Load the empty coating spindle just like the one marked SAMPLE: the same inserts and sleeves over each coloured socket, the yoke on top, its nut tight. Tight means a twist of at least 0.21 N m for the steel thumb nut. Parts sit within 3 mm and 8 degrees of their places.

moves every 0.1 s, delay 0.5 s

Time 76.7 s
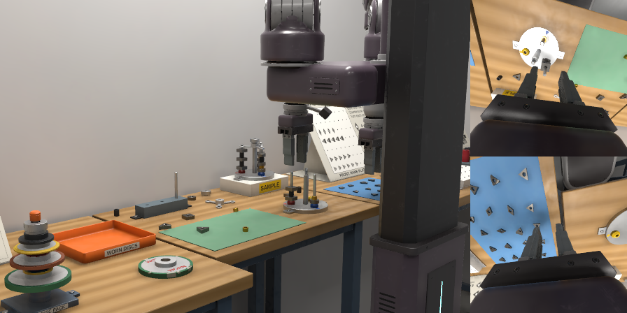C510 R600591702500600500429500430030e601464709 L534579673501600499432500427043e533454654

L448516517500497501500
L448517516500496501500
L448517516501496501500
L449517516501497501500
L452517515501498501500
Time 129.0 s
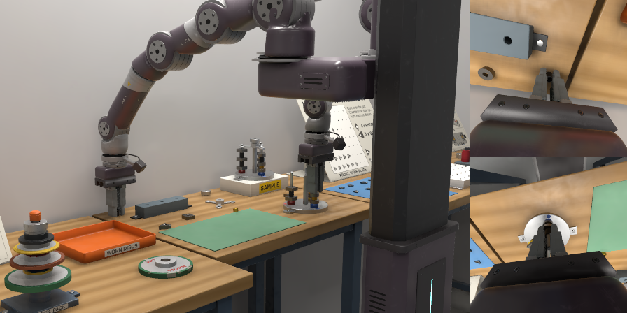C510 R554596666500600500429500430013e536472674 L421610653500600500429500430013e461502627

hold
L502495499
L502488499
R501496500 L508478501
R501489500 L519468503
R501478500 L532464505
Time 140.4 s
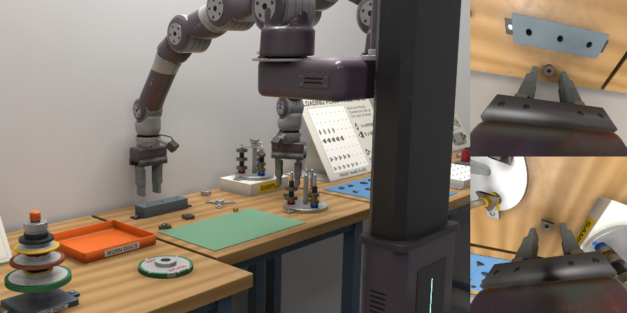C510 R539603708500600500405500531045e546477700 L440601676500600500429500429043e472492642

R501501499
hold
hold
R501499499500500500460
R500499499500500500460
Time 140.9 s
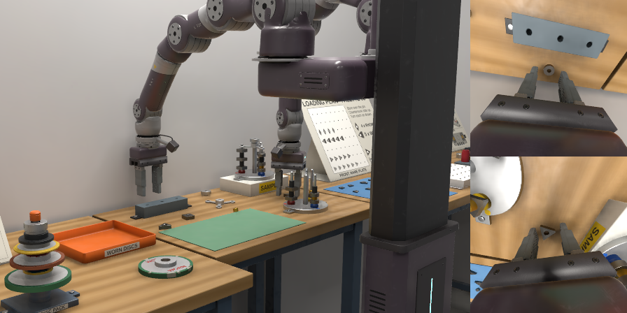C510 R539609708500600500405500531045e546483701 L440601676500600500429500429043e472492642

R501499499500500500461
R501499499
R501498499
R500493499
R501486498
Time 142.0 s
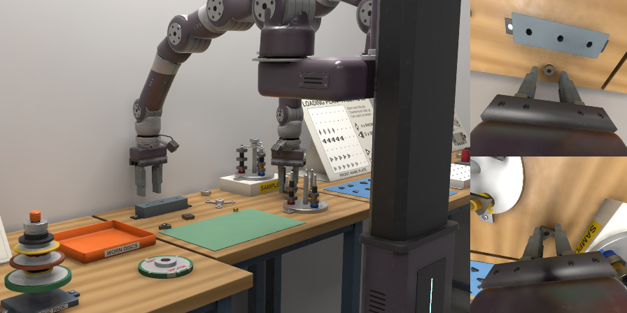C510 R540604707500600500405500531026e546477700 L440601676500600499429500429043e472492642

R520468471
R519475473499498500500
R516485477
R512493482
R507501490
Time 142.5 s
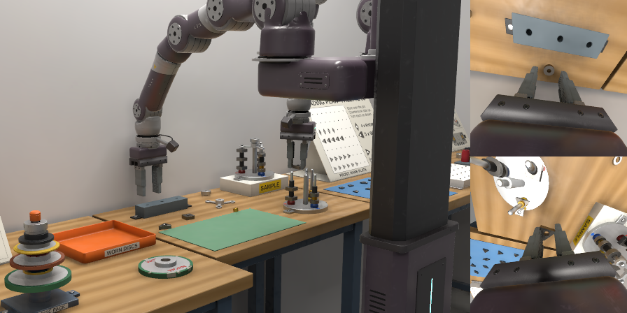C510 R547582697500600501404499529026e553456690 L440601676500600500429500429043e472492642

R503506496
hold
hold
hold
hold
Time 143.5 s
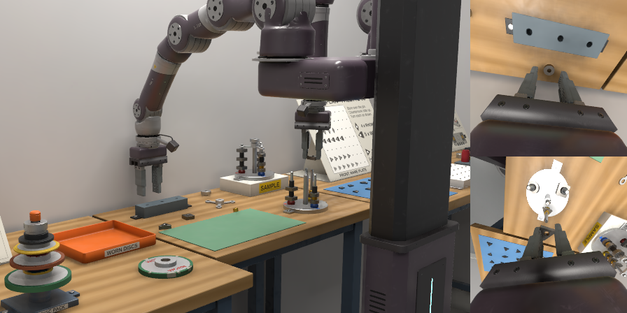C510 R554577686500600500404500527026e561451679 L440601676500600500429500429043e472492642

R499510494 L498516500
R500512495 L498516500
R500510497 L499513499501500500500
R500507498 L500508499
R500506498 L501503500
R501507498 L501501499
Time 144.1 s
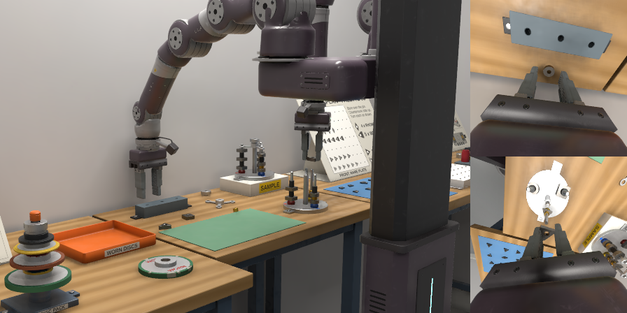C510 R553579685500600500404500527026e561453678 L439604676500600499429500429043e473498641

hold
R501501499500500500500
hold
hold
R500504500 L501499499500500500460
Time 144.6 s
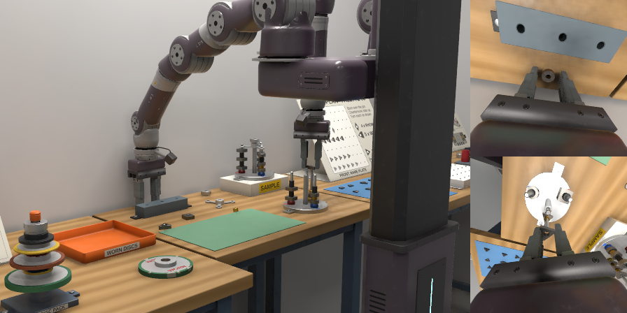C510 R553584684500600500404500527026e560458678 L439610676500600500429500429043e473504640

R500510500 L501499499500500500460
R501517499 L501499500500500500460
R501521499e490521509 L501499500500500500490
R501522499e488522511 L501499499500500500490
R500519500 L500499499500500500490
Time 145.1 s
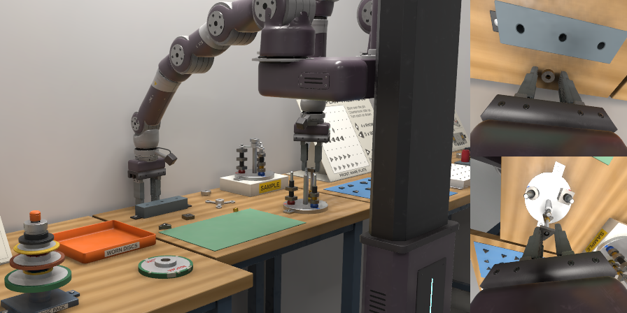C510 R553586684500600500404500527026e560459678 L439610676500600500429500429043e473504639

R501513500e492514507
R501507499e493508506 L501499499
Re496503503
hold
hold
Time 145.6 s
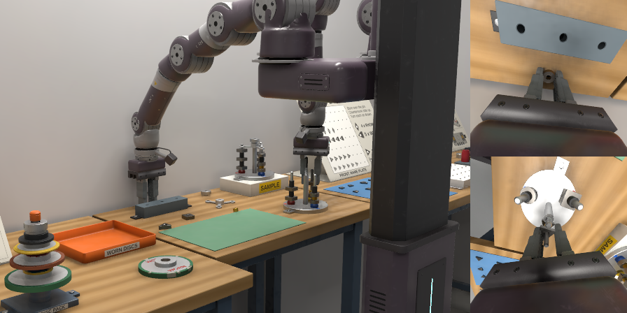C510 R553597684500600500404500527026e555470682 L438610676500600500429500429024e473504640

R501500499500500500510
hold
hold
R500499500
hold
hold
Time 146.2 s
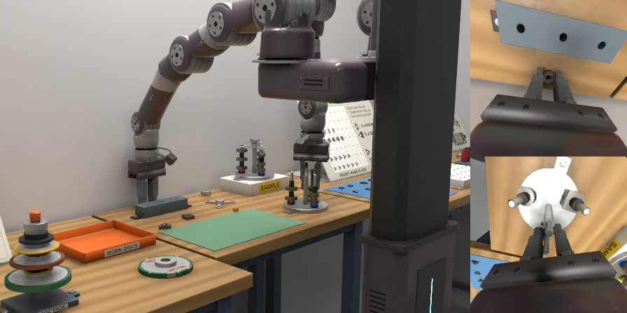C510 R553599684500600500404500527026e553472684 L439610676500600500429500429024e473504640

R501499499
R501493499
R501485499e496486503
R500475499e497476503 Le502504499
R500467499
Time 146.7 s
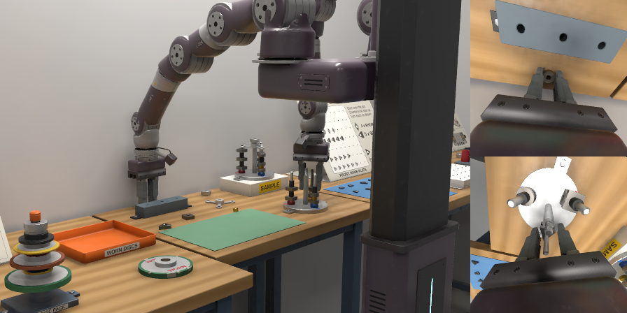C510 R553599684500600500404500527036e553472684 L439610676500600500429500429024e473504640

R501468500500497500500
R503473500500493500495
R506481502500488500500 L501494499
R509487504500483499500 L502487499
R512492505500481499500 L511477499
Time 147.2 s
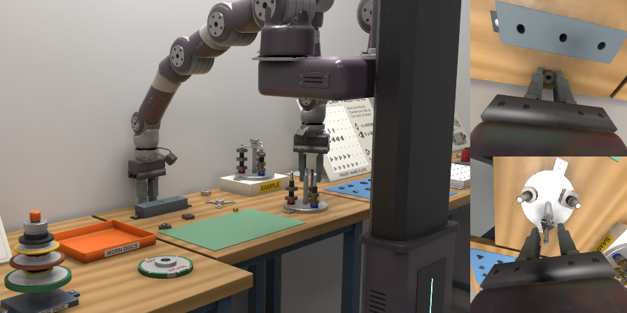C510 R553589684500600500404500527036e553462684 L439610676500600500429500429024e473505639

R513495506500481500500 L524470498
R514497506500480500500 L537468496
R514498506500480500500 L546472495
R514498505500481499500 L551478495
R513499505501481499500 L553482496
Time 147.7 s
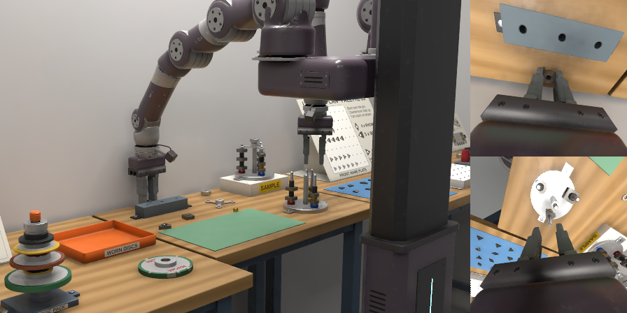C510 R556580686500600500400500503031e558453684 L440605676500600500429500429024e473497641

R512500505501481500500 L554484496
R512501505500481500500 L554486495
R512501505500480499500 L554487495
R511501505501480499500 L554488495
R511501505501481500500 L555488495
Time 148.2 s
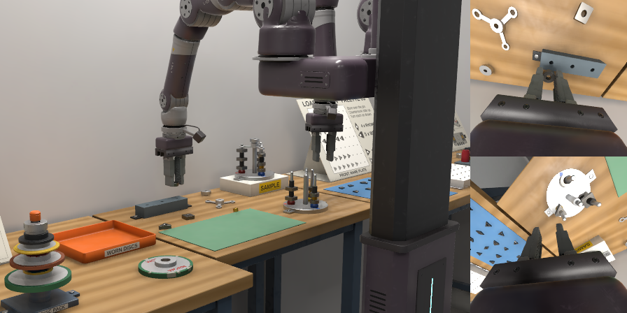C510 R563579689500600500405500468031e564452688 L463592674499600501429500430024e482473648

R511501504500481500500 L555489495
R511501504500480499500 L555489496
R511501504501480499500 L554489496
R511502504501481500500 L555490495
R510502504501481500500e507503513 L555490495e525495500
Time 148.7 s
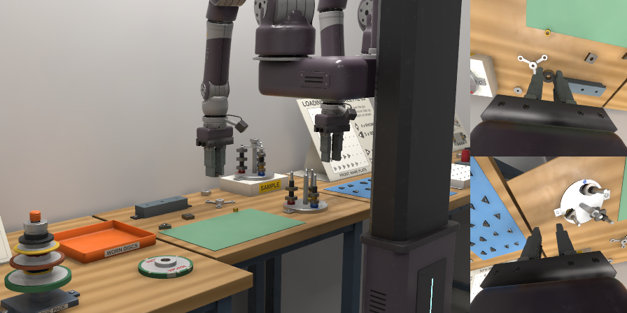C510 R569580692499600500423499436031e570453691 L491586672500600500429500429024e499461653

R510502505500480500500 L555489495
R510502505500480499500 L555489496
R511503504501481499500 L554490496
R511502504501481500500 L552491495
R511502503500480500500 L544493494
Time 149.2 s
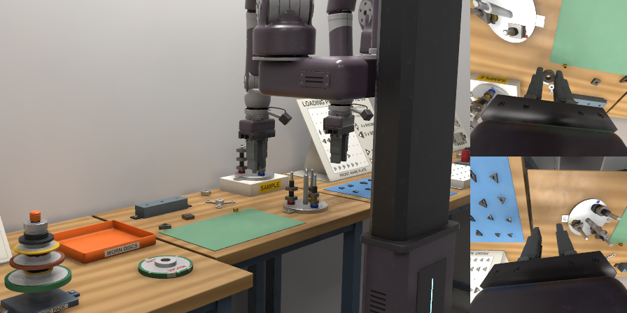C510 R575581695499600500450499413031e575454695 L519581670500600500429500429024e520455655

R510502504500480499500 L535496495
R510503504501481499500 L522500498
R510503504501481500500 L511505499
R510503505500480500500 L503505499
R510504505500480499500
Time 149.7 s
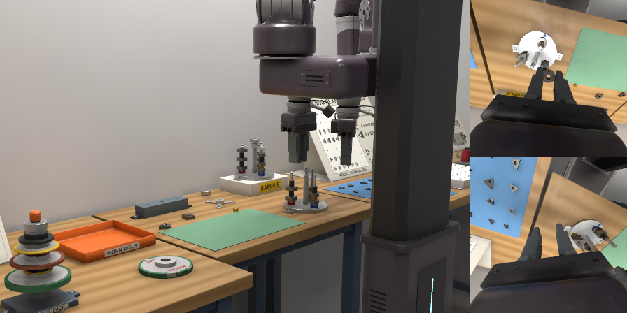C510 R581583698499600499485499401031e581456698 L545576668499600500429500430024e542451652

R511504504501481499500
R511504504501481500500
R512504505500481500500
R512504506500480499500
R512505505500480499500
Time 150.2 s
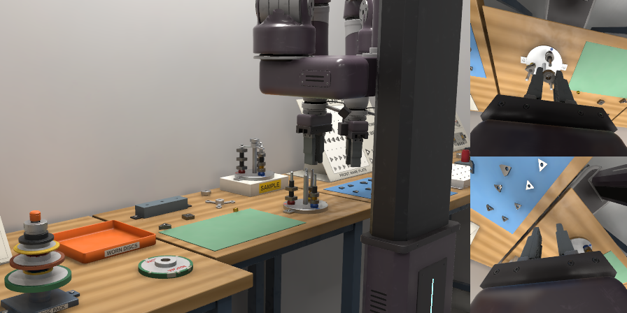C510 R586585701500600499521499402031e587458700 L551577668500600500429500430024e547452651

R512505505501481500500e511506508 Le500500499
R511505504501483500500e511506512
R509505504500486499500e509506509
R505503502500491499500e505504504
hold
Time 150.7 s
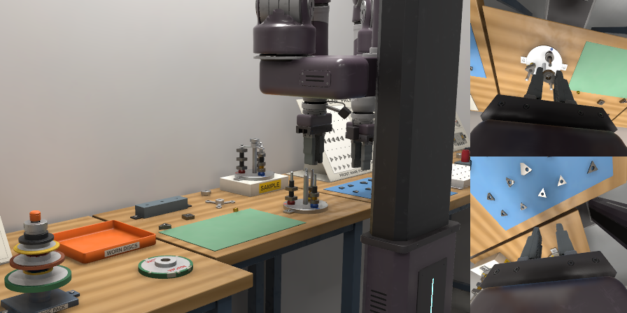C510 R593588704500600499554499416031e593461700 L551577668500600500429500430024e547452651

R500499499
hold
hold
hold
hold
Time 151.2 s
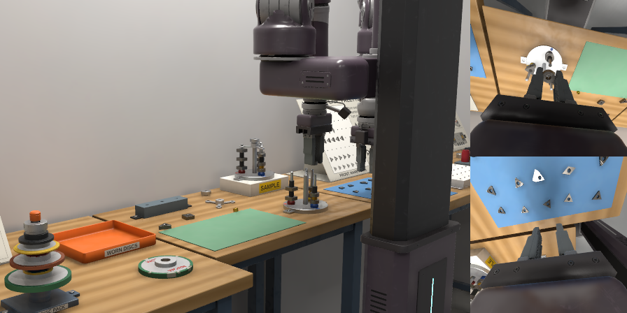C510 R597590706500600499571500429031e596463704 L551577668500600500429500430024e546452651

hold
R499499498
L499499499
hold
hold
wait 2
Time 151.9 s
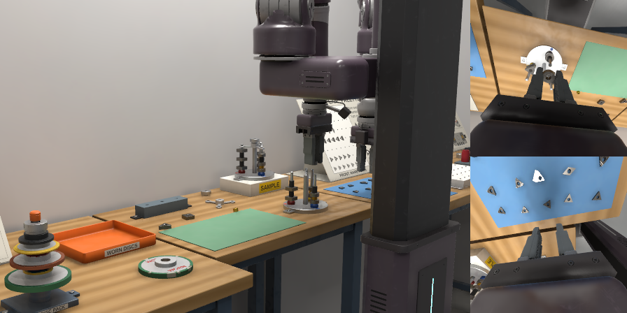C510 R597590706500600500570500429031e596463704 L551577668500600500429500430024e546452651

hold
L501502497
L503506495
L503510495
L503513496
L502511496
L501508496
L500506498
L500507498
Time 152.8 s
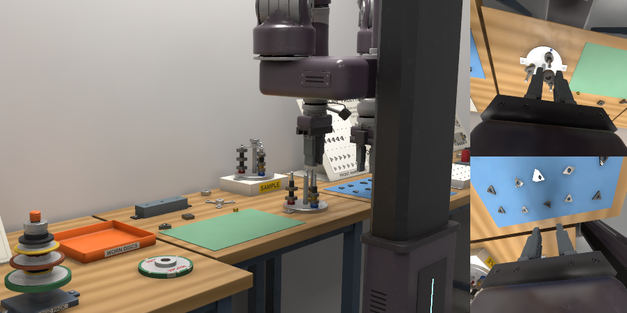C510 R597590706500600500570500429031e596463704 L552579667500600500429500430024e548454651

hold
L500501499
hold
hold
L500503499
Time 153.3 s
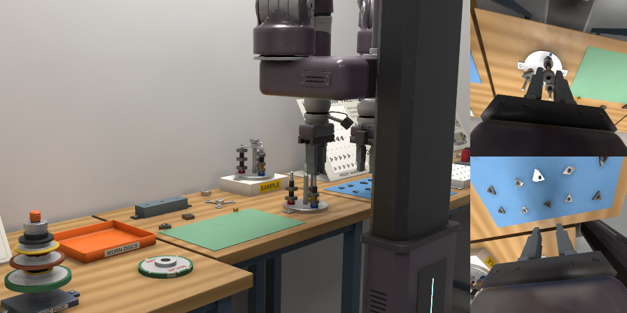C510 R597590706500600500570500429031e596463704 L553585666500600500429500430024e549459652

L500508499
L500513499
L500514499
L500510499
L499505499
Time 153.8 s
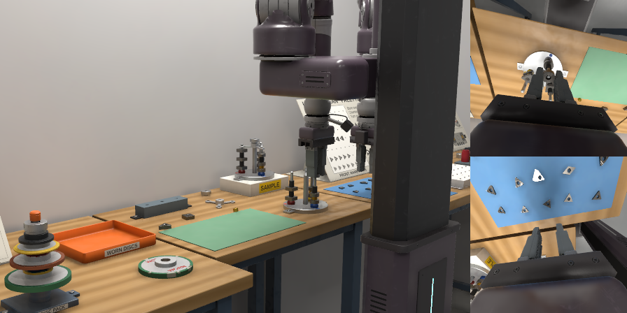C510 R597590706500600500570500429031e596463704 L553586666500600500429500430024e549460652

L499502499
hold
hold
L500499499
hold
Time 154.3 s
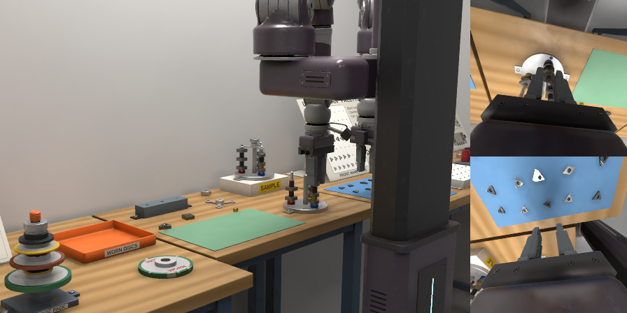C510 R597590706500600500570500429031e596463704 L553592666500600500429500430024e549466653

hold
hold
L499499499500500500510
hold
hold
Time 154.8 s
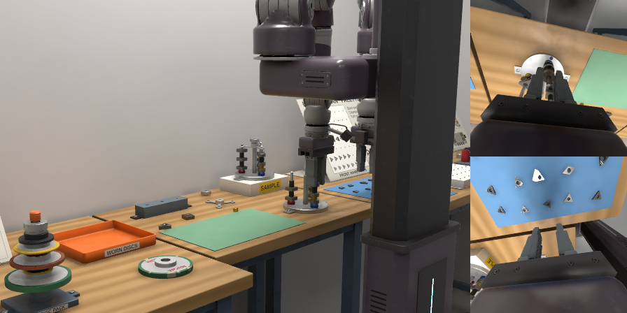C510 R597590706500600500570500429031e596463704 L553592666500600500429500430024e549466653

hold
hold
hold
R498497498 L500497499
R494492497 L500492498
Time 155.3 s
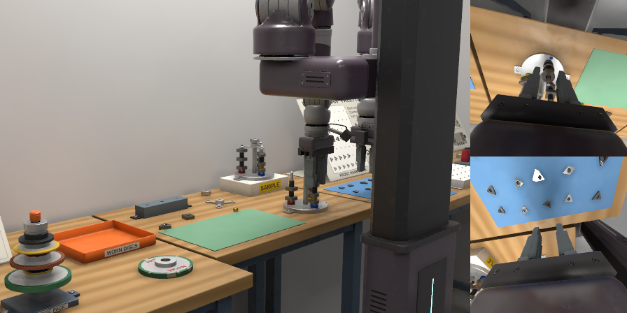C510 R597590706500600500570500429031e596463704 L553592666500600500429500430034e549466654

R488485494 L500484498
R477477489 L498475498
R467472484 L492471495500500500511
R458474480500500501500 L479475489500501500500
R453480478 L465483484
R450486477 L455492480499502500500
R449491478 L450498478499502500500
R448496477 L448503478500502500500
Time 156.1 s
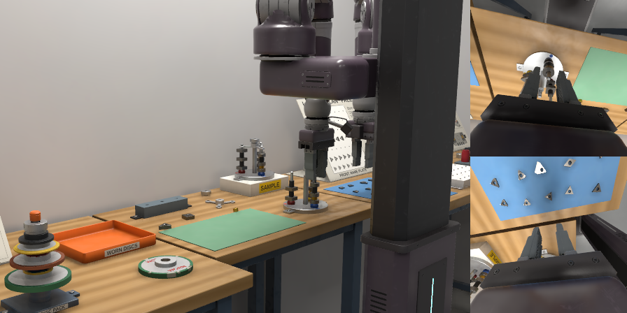C510 R590583703501600500570499429031e587454700 L552584666500600500429500430040e547457652

R449499476e456500478 L448505478500503501500
R449502476e455503480 L448507477
R449505476 L449509476500502501500
R449507477 L449511476500503501500
R449509477 L449512476
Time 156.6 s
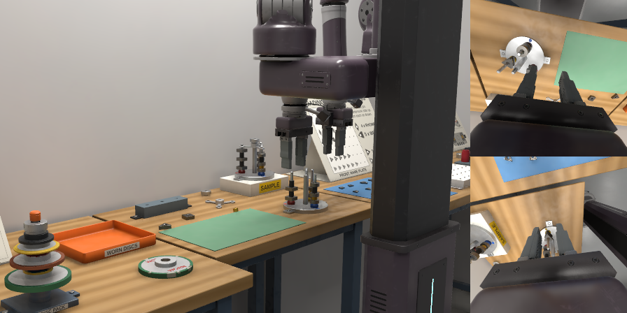C510 R564575692501600500570500429031e563448688 L532578657501600500427501432045e529451651

R449511477 L450512476500502502500
R449513477 L450513476499503502500
R449515478 L450513477
R451518478500500501500 L451513477500502501500
R455523478e489515489 L451513477500503501500e450514477
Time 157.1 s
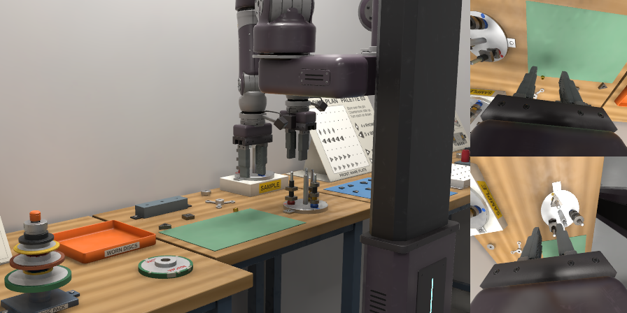C510 R538578680501600500570500429031e541452676 L505583645501600500423501436045e501456648

R460527480e472530486 L451514478e470509489
R470529486 L453515478499502502500e463516471
R482528491 L456514480500502501500
R492520496 L466513483
R499512499 L477512489
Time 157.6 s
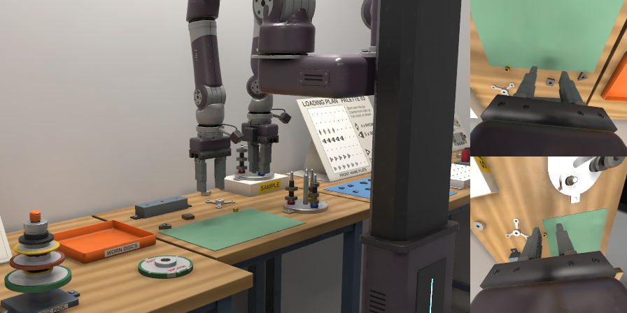C510 R512586669501600500570499429031e528463664 L479590634501600501421501439045e474463635

R502505500 L489511494500500501500
L497509498
hold
hold
hold
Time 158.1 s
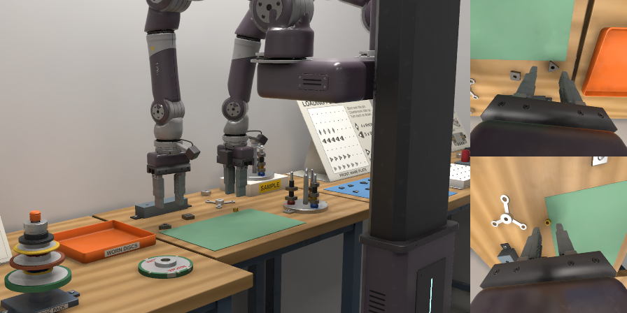C510 R500599664501600500570499429031e521476661 L457598624501600500419501442045e460471622

hold
hold
hold
R502499501 L502499501
hold
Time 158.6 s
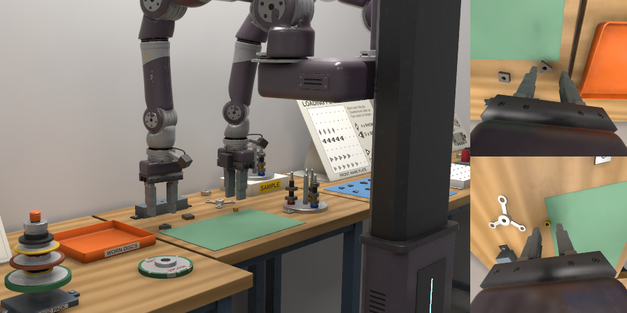C510 R500600664500600500570500429031e521476661 L455601623500600500419500442045e459473621

R502499501
hold
hold
hold
hold
hold
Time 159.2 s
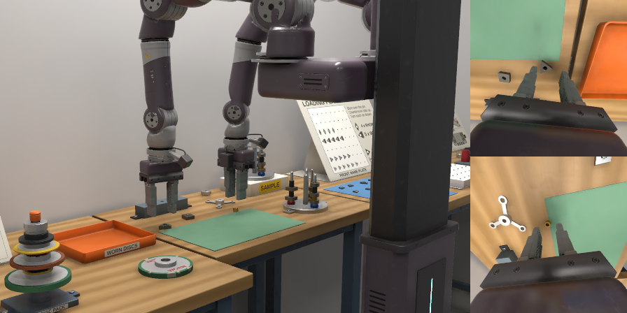C510 R500600664500600500570500429031e521476661 L455601623500600500419500442045e459473622

R501506501
R501512501
R501516501
R501515501
R502512501
R502508500
hold
R501500500
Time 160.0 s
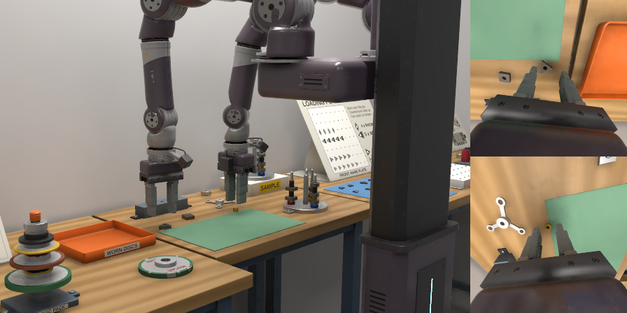C510 R500605665500600500570500429031e521481661 L455601623500600500419500442045e459473622

hold
R501500500500500500469
hold
hold
hold
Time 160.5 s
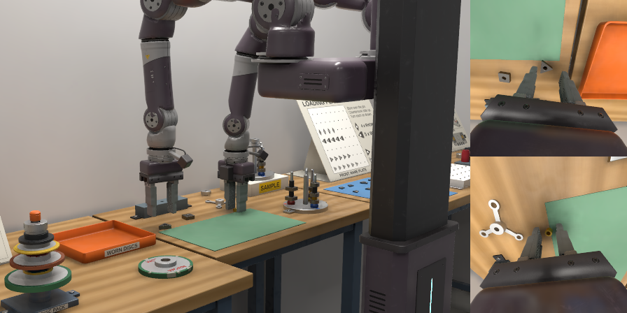C510 R500609665500600500570500429031e521485662 L455601623500600500419500442045e459473622

R502498500
R502492500
R504484501500502501500
R514473505500507500500
R525464509500511500500
R535462513500514500500
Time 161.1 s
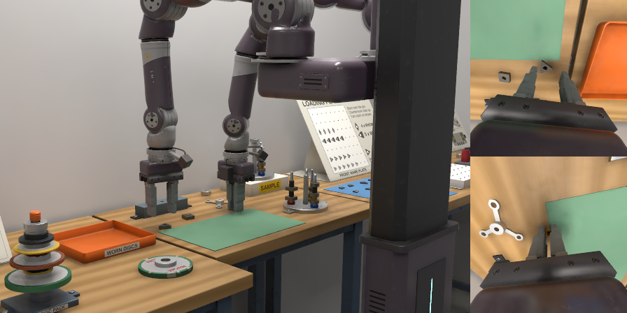C510 R500609665500600500570500429013e521485662 L455601623500600500419500442045e459473622

R542464515500516499500
R546467516500518499500
R547468517500518499500
R548470517499518499500
R550473517499518499500
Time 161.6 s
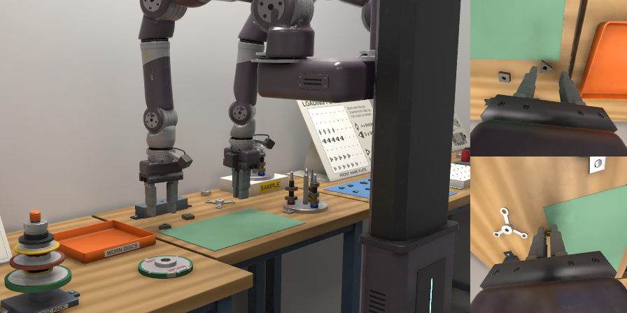C510 R507596667499600500562501421013e525469665 L455601623500600500419500442045e459473622

R551477518500518499500
R550482519500516499500
R544492516500513499500
R536502512501510499500
R522508507501507499500 L501499500
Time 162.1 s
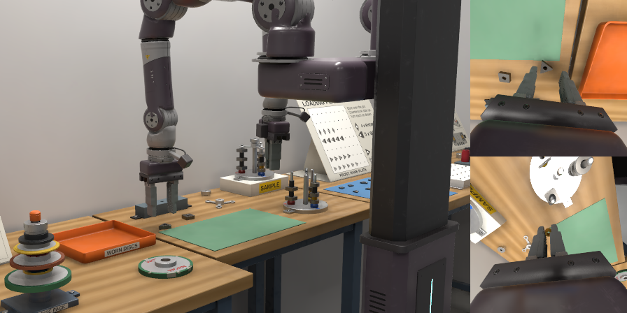C510 R533578677499600500531500405013e537451676 L455601623500600500419500442045e459473622

R510510503
R503507500
hold
hold
hold
